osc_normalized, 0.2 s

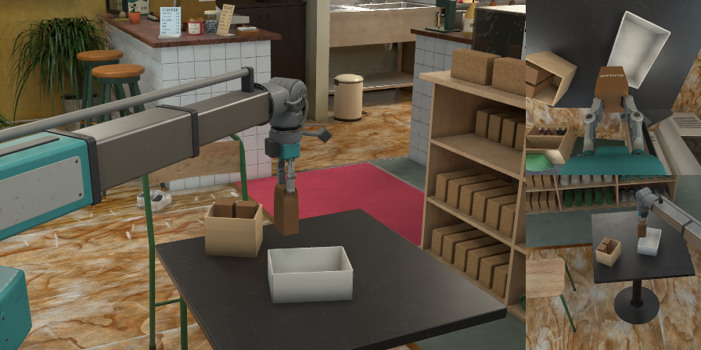R 237 862 229, 0 0 -100, 76 -65 0, 27. Camera 705 -383 712, -37 87 -33, 92 38 -1

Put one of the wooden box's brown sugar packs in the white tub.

[0.158, -0.080, 0.000, 0.001, 0.003, -0.216, 0.24]
